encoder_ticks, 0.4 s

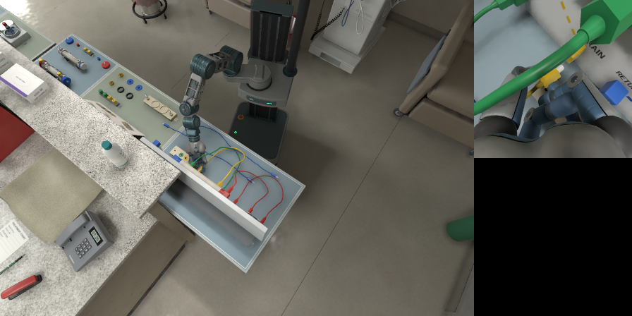R joints 80 -63 49 95 -25 1 97, 661 -181 838, 62 26 -74, -11 -91 -41, 9, tips 0 -28 165, -16 0 125, 0 1 146, 23 0 95. Torso joints 580. Base. Camera 1149 227 2247, -39 -14 -91, -29 96 -3
2953,1328,2608,3124,1761,2057,3150,9,0,-28,165,-16,0,125,0,1,146,23,0,95,580,0,0,2048

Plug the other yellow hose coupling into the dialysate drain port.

2941,1326,2611,3123,1771,2048,3161,0,0,6,150,-20,0,121,0,-17,132,23,0,99,580,0,0,2048
